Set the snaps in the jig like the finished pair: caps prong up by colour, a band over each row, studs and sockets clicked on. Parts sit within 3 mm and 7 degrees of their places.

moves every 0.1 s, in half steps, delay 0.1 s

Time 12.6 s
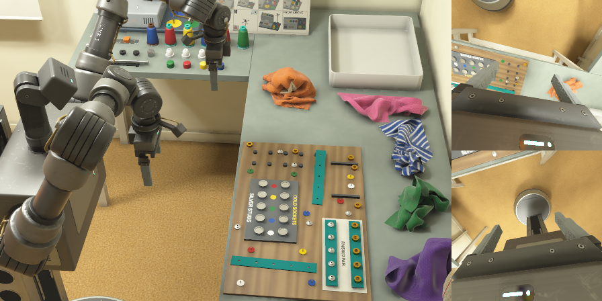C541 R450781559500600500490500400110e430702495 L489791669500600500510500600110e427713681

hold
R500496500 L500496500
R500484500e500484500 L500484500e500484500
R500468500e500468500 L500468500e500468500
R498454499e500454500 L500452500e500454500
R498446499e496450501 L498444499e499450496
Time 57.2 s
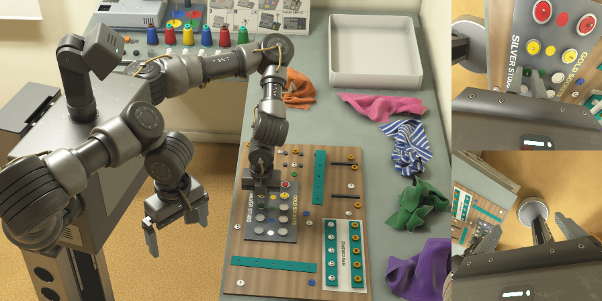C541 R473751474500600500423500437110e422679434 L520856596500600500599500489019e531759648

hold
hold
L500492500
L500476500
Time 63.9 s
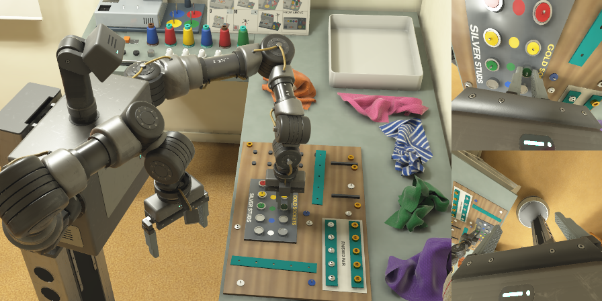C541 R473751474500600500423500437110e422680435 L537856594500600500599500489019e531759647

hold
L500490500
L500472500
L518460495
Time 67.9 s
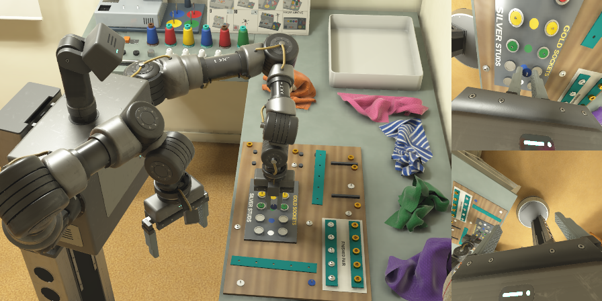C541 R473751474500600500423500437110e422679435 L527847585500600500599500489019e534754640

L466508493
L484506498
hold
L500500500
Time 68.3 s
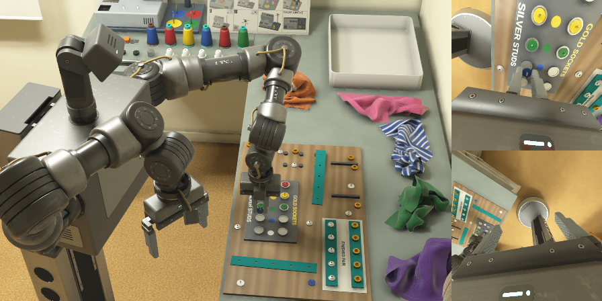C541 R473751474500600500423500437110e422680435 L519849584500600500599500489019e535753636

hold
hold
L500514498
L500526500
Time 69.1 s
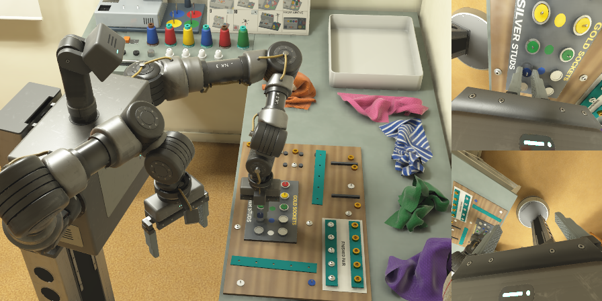C541 R474751474500600500423500437110e422679435 L519854584500600500599500489019e535758635

hold
hold
hold
L500500500500500500510
L498500500500500500509
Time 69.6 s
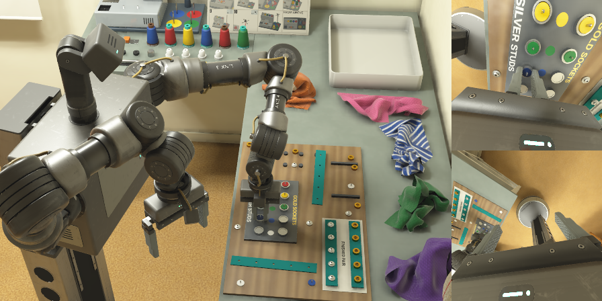C541 R473751474500600500423500437110e422679435 L519856584500600500599500489019e535759635

hold
hold
L502492500
L502476500
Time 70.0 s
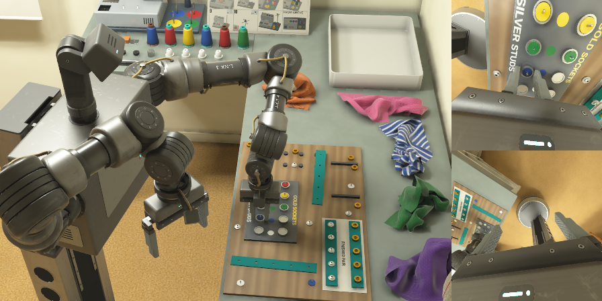C541 R473751474500600500423500437110e422679435 L519856584500600500599500489028e535759635

L508464486500508500504
L519462465500522500500
L532470441500532500500
L544480423500538500500e514474432
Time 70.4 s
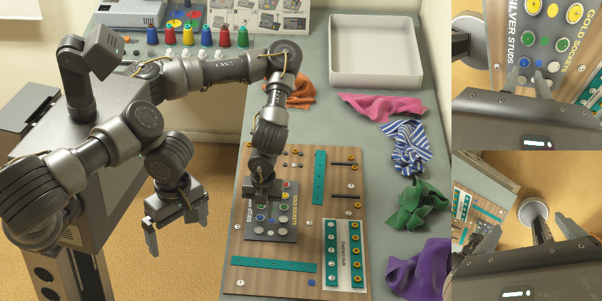C541 R473751474500600500423500437110e422679435 L522849580500600500598500480032e536755633

L548492413500538500500
L553498411500538500500
L551500411500538500500
L551500411500538498500
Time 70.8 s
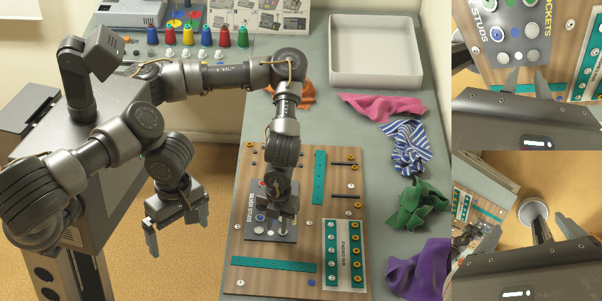C541 R474751474500600500423500437110e422680435 L531848563499600500590501455032e538751618

L549498411500538498500
L551498411498538500500
L551500411498538500500
L551504411500538498500e485496404
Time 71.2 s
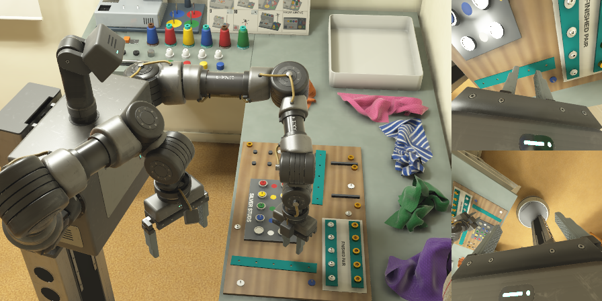C541 R473751474500600500423500437110e422680435 L541848545499600500575500434032e538751602

L546506421500538498500e481494407
L540510431500538498500e480504419
L529514451498538500500e484510444
L517518470498538500500
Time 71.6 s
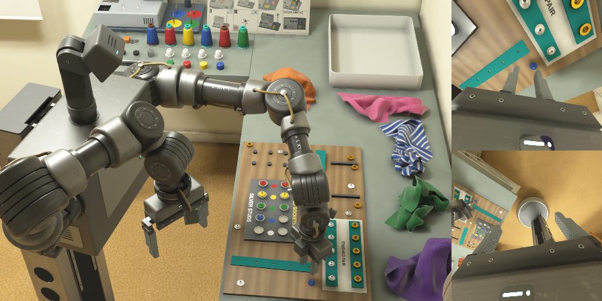C541 R473751474500600500423500437110e422680435 L550849530500600500555501416032e535751584

L510514488500530498500
L502508496500516498500
hold
hold
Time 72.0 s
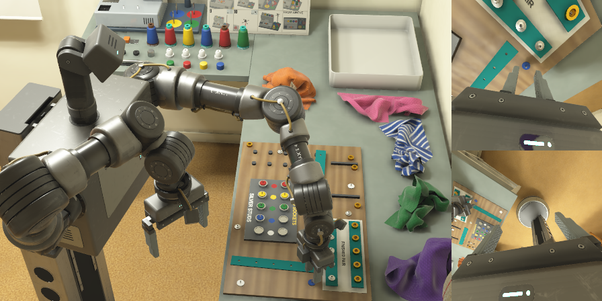C541 R474751474500600500423500437110e421680435 L552852527500600500540500408032e533753578

L500500500
L500504500
L500520502
L498534502
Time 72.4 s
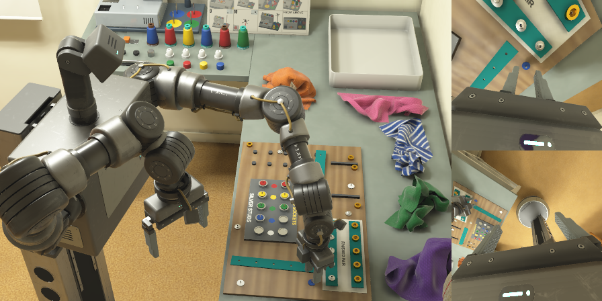C541 R473751474500600500423500437110e421680435 L552852527500600500540500408032e533753578

L498538502
L500532500
L500520500
L500512500
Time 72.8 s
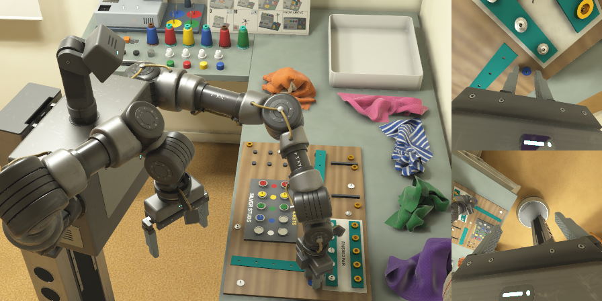C541 R474751474500600500423500437110e421680435 L552859528500600500540500409032e533758577

hold
L500502500
hold
L500500500500500500484
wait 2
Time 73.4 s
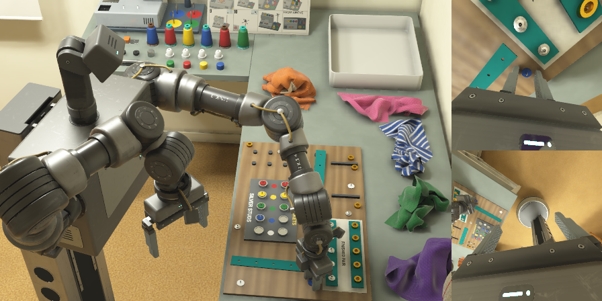C541 R473751474500600500423500437110e421680435 L551860527500600500540500409032e532759577

hold
hold
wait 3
L500482500
L498464502
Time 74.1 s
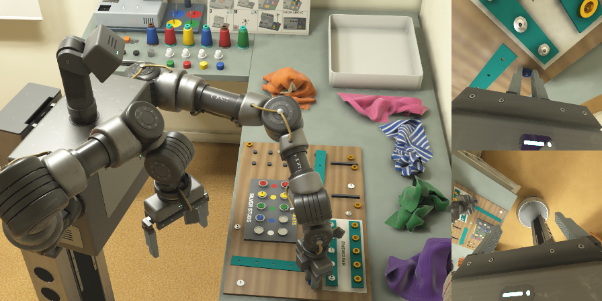C541 R473751474500600500423500437110e421680435 L551860527500600500540500409019e532759577

L495444518
L487440538
L482450568
L475470589e521462595
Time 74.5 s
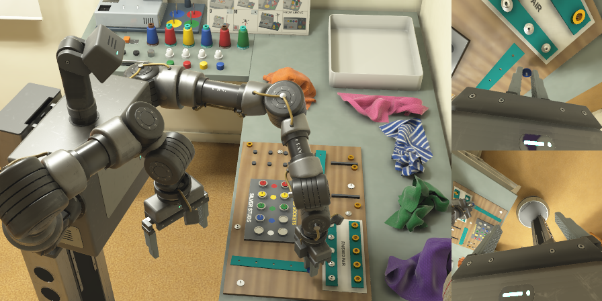C541 R473751473500600500423500437110e421680435 L550849532501600500540500409019e534752582

L471488605
L471496605
L469500603
L471500603
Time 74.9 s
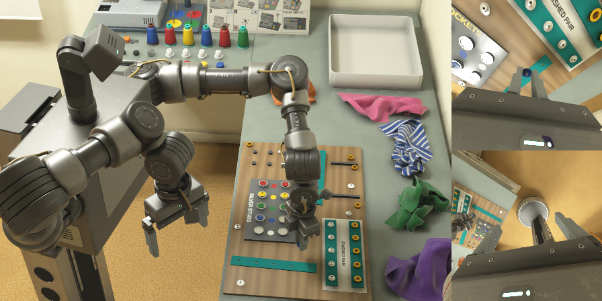C541 R474751474500600500423500437110e422680435 L545847552501600500540499409019e538747602

L469502605
L471502603e491492594
L473504589
L478504573
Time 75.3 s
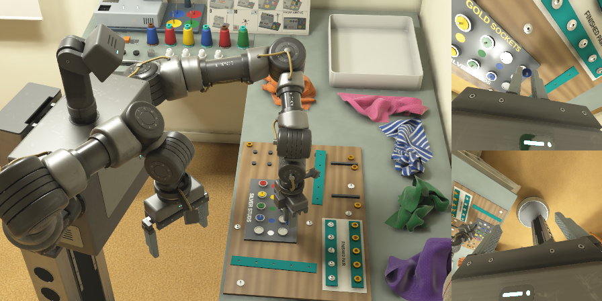C541 R473751474500600500423500437110e422680435 L539847572501600500540500409019e538746622

L485508552
L491510530
L496508514
hold
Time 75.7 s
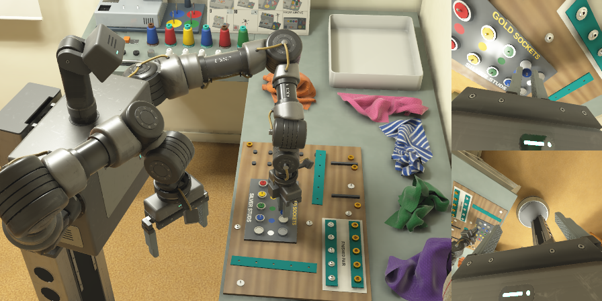C541 R473751474500600500423500437110e421680435 L536849582500600500540500409019e536746633

hold
hold
L502512500
L502526500
L500532500
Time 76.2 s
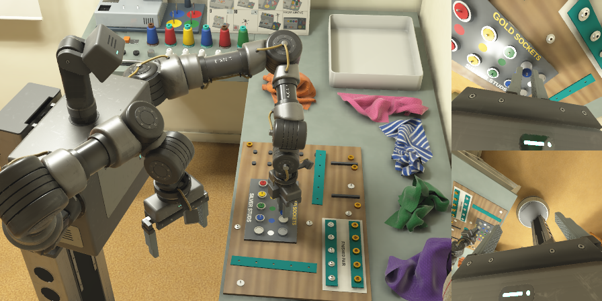C541 R473751474500600500423500437110e422680435 L536850582500600500540500409019e536747633

L500528500
L500520500
L500512500
hold
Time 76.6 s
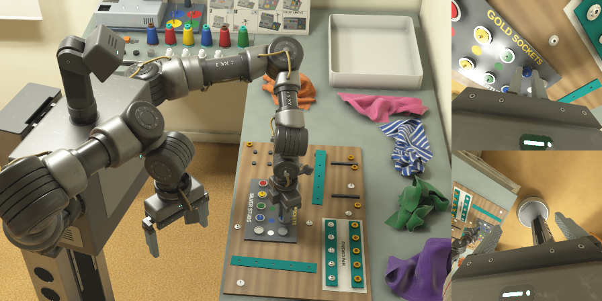C541 R474751474500600500423500437110e422680435 L536855582500600500540500409019e536751632

hold
hold
L500500500500500500510
L500500500500500500509
hold
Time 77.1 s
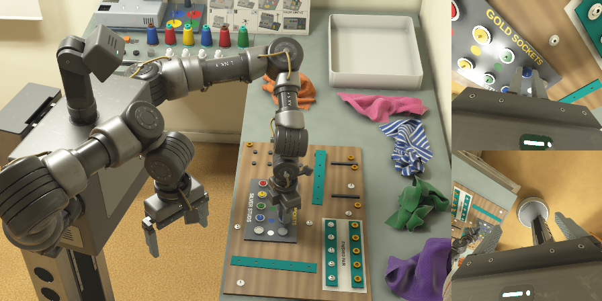C541 R474751474500600500423500437110e422680435 L536856582500600500540500409026e536751632

hold
L498490500
L498474500
L490462484500496500504
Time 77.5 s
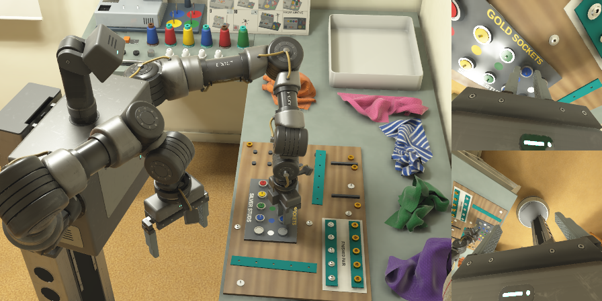C541 R474751474500600500423500437110e421680435 L536855582500600500540500408028e536751632

L475462457500490500500
L458470429500480500500e512480432
L448484412500470500500e513490408
L443494402500464500500
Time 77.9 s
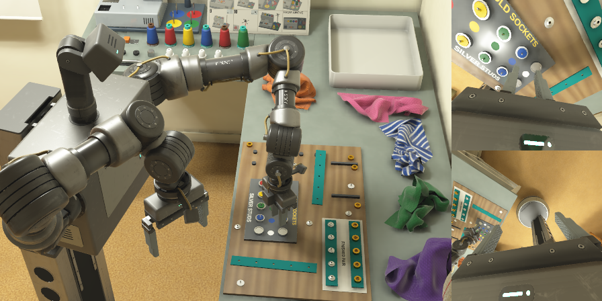C541 R473751474500600500423500437110e422680435 L530848573500600500549500413032e537747626

L441500400500462502500
L441500402500462502500
L441500402500462500500
L441500402500462500500e485512388
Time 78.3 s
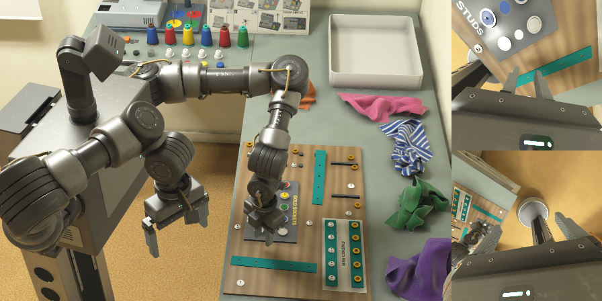C541 R474751474500600500423500437110e422680435 L519848553500600500570500428032e538748605

L441502400500462500500e479506387
L445506408500462500500e475510397
L452510423498462500500e476520419
L466516445498466500500
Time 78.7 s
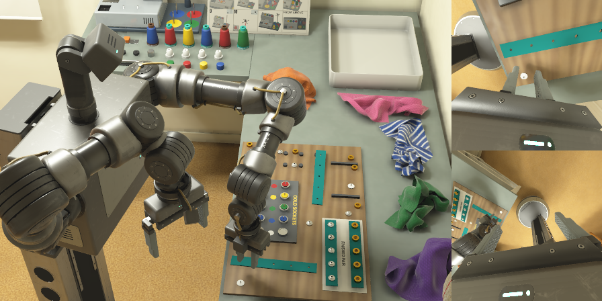C541 R473751473500600500423500437110e422679435 L508849534500600500586500448032e534750583

L481518467500472500500
L490516484500482500500
hold
hold
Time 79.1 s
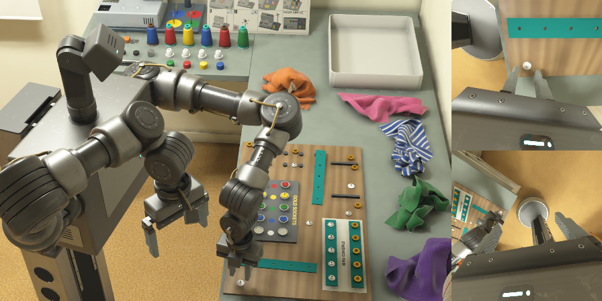C541 R474751474500600500423500437110e422679435 L504852528500600500593500464032e531755574

hold
L502518502
L502536502
L502542502
L500530500
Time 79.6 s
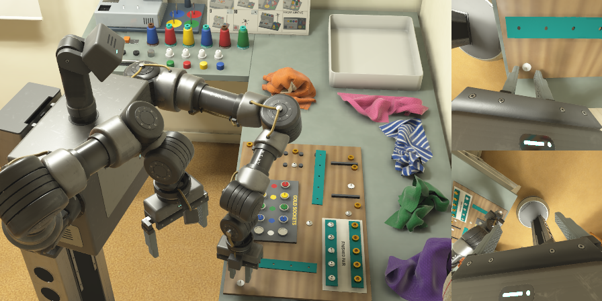C541 R473751474500600500423500437110e422680435 L504855528500600500593500464032e531758574

L500518500
L498510500
L500506500
hold
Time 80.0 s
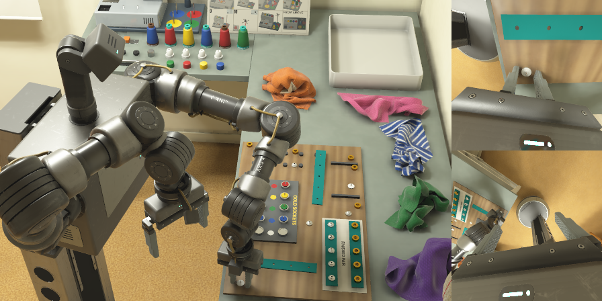C541 R473751474500600500423500437110e422680435 L504860528500600500593500464032e531761574

hold
hold
L500498500500500500483
hold
hold
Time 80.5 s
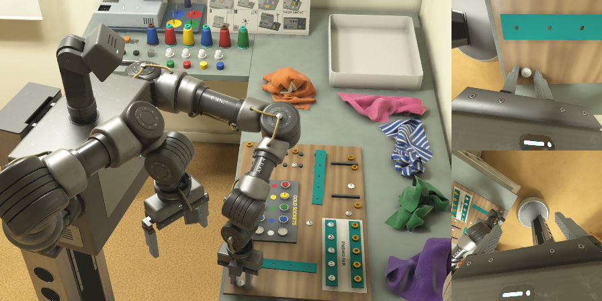C541 R473751474500600500423500437110e422680435 L504860528500600500593500464032e531762574

hold
hold
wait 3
L500484502
L500466504
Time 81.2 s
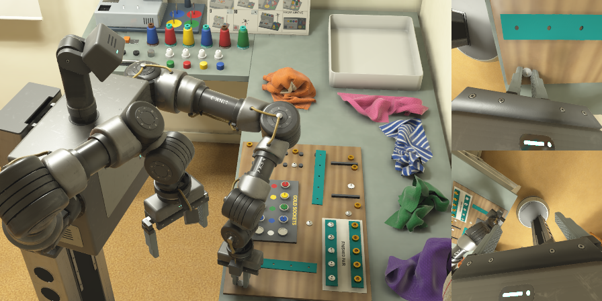C541 R473751474500600500423500437110e422680435 L504860528500600500593500464019e531762574

L505446518
L511440538
L520450567e522452565
L527470589
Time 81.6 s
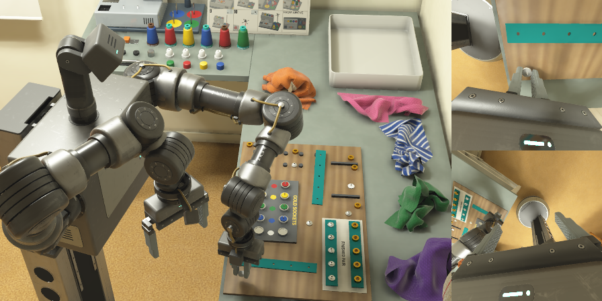C541 R473751473500600500423500437110e422680435 L505851531500600500593500464019e533755578

L533488601
L533496605
L531500603
L531502603
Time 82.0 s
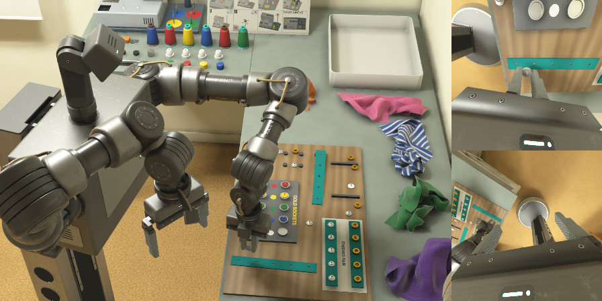C541 R474751474500600500423500437110e422680435 L511847550500600500593500464019e538750597

L527504589e501498596
L522506575e498494580
L517508550
L511510530
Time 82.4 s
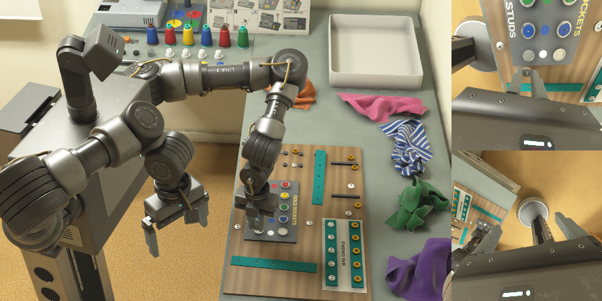C541 R473751474500600500423500437110e422680435 L516848568500600500593500464019e538750617

L504508512
hold
L500500500
hold
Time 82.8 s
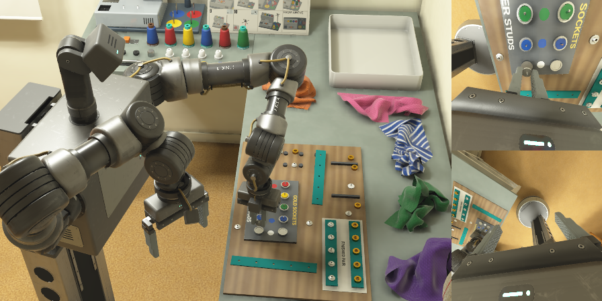C541 R474751474500600500423500437110e422680435 L518849572500600500593500464019e538751621

hold
L500512498
L500524498
L500532500
L500528500
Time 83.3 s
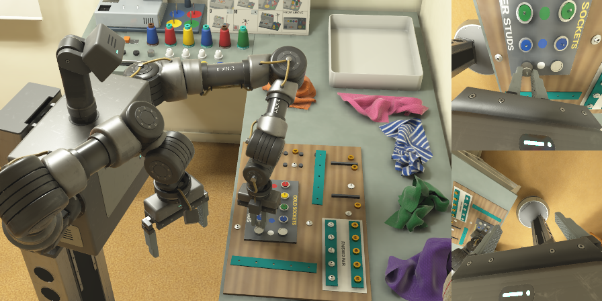C541 R473751474500600500423500437110e422680435 L518851572500600500593500464019e538753621

L500520500
L498512500
hold
hold
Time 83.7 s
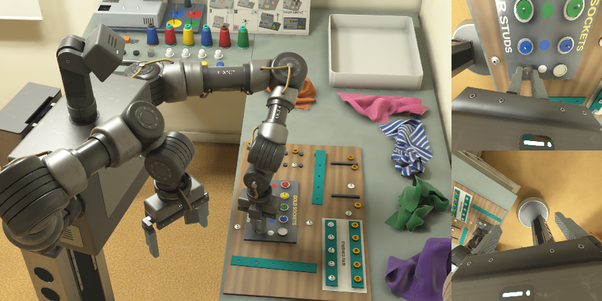C541 R474751474500600500423500437110e422680435 L518856572500600500593500464019e538756620

L500500500
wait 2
L500500500500500500510
L500500500500500500509
hold
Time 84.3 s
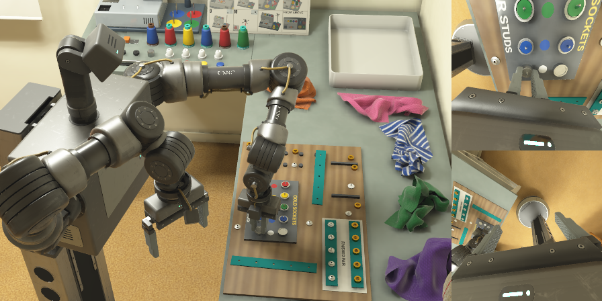C541 R473751474500600500423500437110e422680435 L518856572500600500593500464019e538757620

hold
L500490502
L502474502
L518460511500498500504
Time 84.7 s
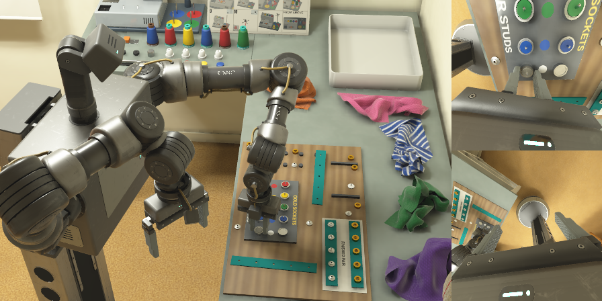C541 R474751474500600500423500437110e422680435 L518855572500600500593500464028e538756621

L543460525
L569470544500494500500
L586486556500492500500
L596494563500490500500e482488566
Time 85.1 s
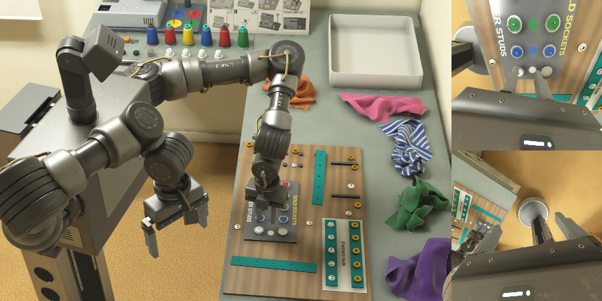C541 R473751473500600500423500437110e422680435 L525848576500600500594500465032e537750628

Re500500500 L596500563500492500500e484488558
L596498561500492500500
L596498561500490500500
L596502561500490498500
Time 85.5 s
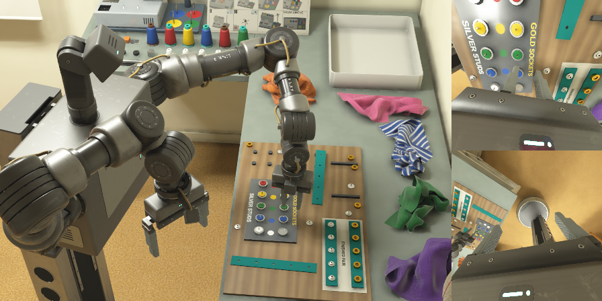C541 R474751474500600500423500437110e422679435 L544847589500600500596500471032e534748640

L598500563500490498500
L598500563500490498500
L598500563500490500500e502502494
L596500561500490498500e507500480
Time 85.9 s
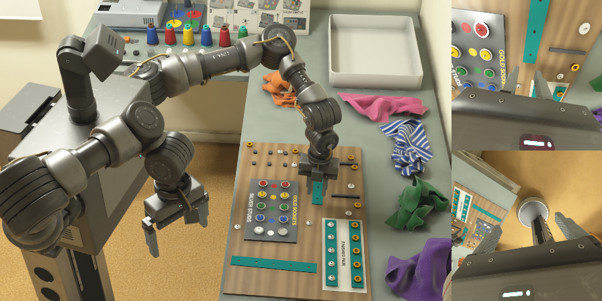C541 R474751474500600500423500437110e422680435 L564848601500600500597500478032e532749644

L596500559502490498500
L590504557502490498500
L577512548500492498500
L557516536500492498500e511536466
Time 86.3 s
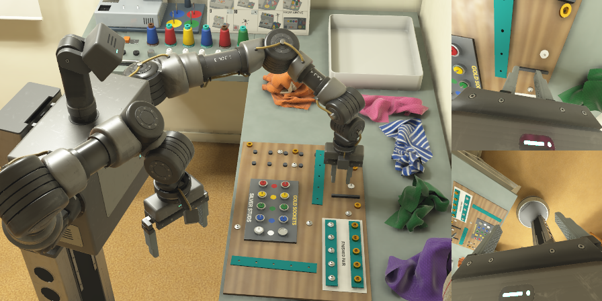C541 R473751474500600500423500437110e422679435 L583848613500600500599500484032e534750639

L533520521500494500500
L514518508502496500500
hold
hold
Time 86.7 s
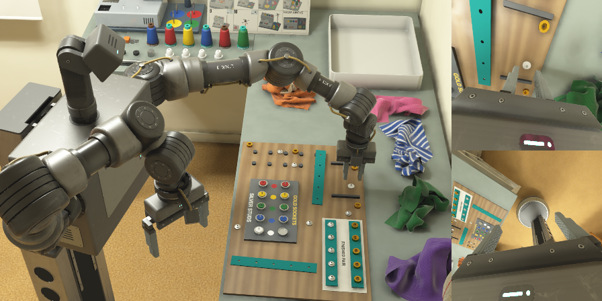C541 R474751474500600500423500437110e422680435 L591851618500600500599500488032e536756633

L500498500
hold
L502504500
L500520500
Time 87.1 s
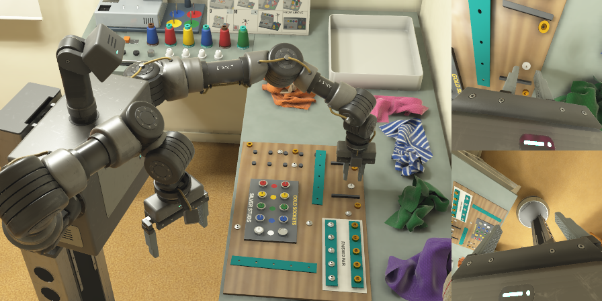C541 R473751474500600500423500437110e422680435 L591852618500600500599500489032e536756633

L498534498
L498538500
L498530500
L500520500
